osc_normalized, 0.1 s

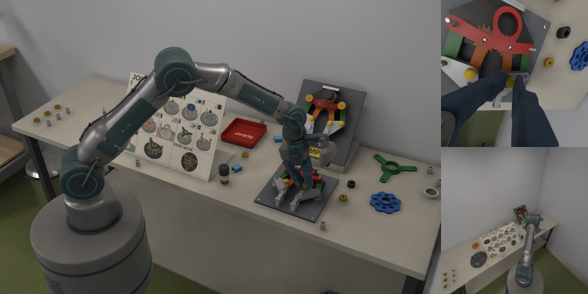R 542 -449 915, 6 -28 -96, 18 -94 28, 15. Base. Camera -472 -1034 1911, 59 56 -59, 66 -75 -5

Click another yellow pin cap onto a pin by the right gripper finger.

[0.002, -0.002, -0.015, 0.000, 0.000, 0.000, 0.74, 0.000, 0.000, 0.000]
